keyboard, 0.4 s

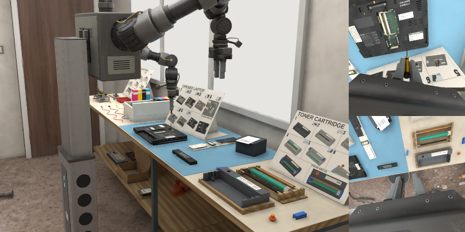R 195 216 1612, 0 100 0, 48 0 -88, 30. L -17 501 2244, 0 100 1, -4 -1 100, 14. Base. Camera 1457, 0 24 97, 100 0 0

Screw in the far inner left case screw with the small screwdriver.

L> a1 f4 w1 q24 x14
